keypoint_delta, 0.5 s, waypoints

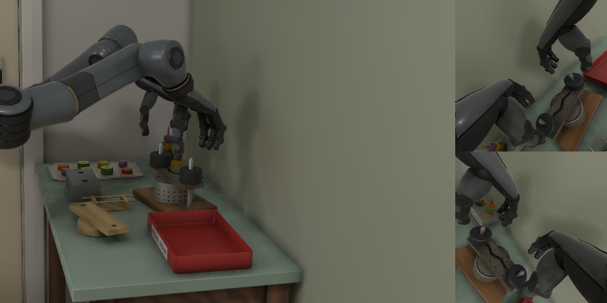R -57 382 1600, 0 100 0, 71 0 70, 61, tips 17 8 124, 27 86 125, 6 86 125, -16 86 121. L -131 380 1720, 0 100 -1, -98 0 -17, 62, tips 17 -8 124, 27 -86 125, 6 -86 125, -16 -86 121. Camera 1344, 1 24 97, 100 -5 0

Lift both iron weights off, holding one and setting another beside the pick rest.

R501544496504500504497500498t500500500i500500500m500500500r500500500 L497545501498500502506499504t500500500i500500500m500499500r500500500
